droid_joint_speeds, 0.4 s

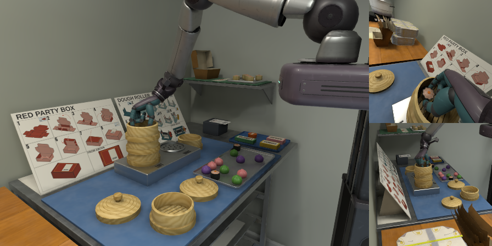R joints 6 75 -26 74 -84 -58 77, 637 -71 195, -8 32 -95, 91 42 7, 17, tips 15 24 124, 16 69 125, 6 43 69, -10 41 61, -22 41 55. Torso joints 920. Base. Camera 145 738 471, 35 -90 -26, -93 -36 1

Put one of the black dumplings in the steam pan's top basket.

[0.00, 0.00, 0.00, 0.00, 0.00, 0.00, 0.01, 0.80, 0.000, -0.012, 0.002, 0.001, 0.012, 0.002, 0.000, 0.000, 0.000, 0.000, 0.000, 0.000, 0.000, 0.000, 0.000, 0.000, 0.000, 0.000, 0.000]
